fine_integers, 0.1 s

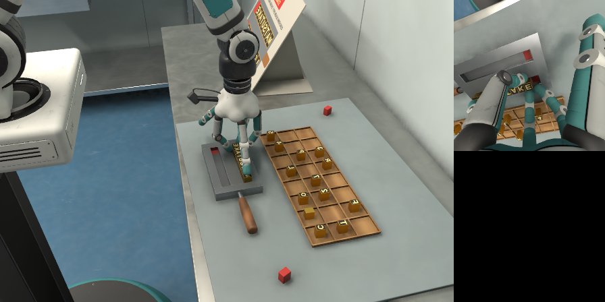R 486 82 46, -4 -1 -100, 94 32 -4, 20, tips 0 -19 148, 109 -35 133, 10 14 146, -10 15 147, -105 -34 136. Base. Camera 345 -717 656, 11 78 -61, 98 -17 -4
48565,8152,4613,-18092,-25347,489,2012,0,-1925,14758,10899,-3544,13270,1016,1391,14639,-995,1464,14719,-10549,-3448,13574,0,0,0

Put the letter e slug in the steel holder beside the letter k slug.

48557,8165,4617,-18089,-25350,491,2526,0,-2246,14658,10891,-3536,13279,1156,1583,14647,-1136,1693,14723,-10649,-3448,13474,-10,8,3
